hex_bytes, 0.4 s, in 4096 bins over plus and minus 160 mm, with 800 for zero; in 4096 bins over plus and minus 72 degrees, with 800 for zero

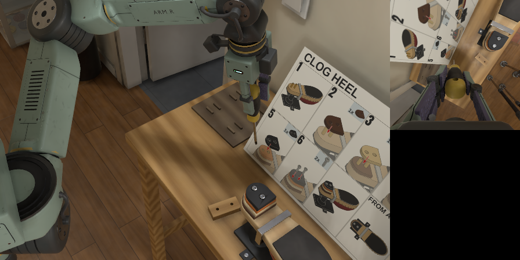R 115 613 618, 17 98 9, -48 17 -86, 31. Base. Camera 1691, 0 75 66, 100 0 0

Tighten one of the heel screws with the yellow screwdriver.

95595D62B81883630DD1C800800800
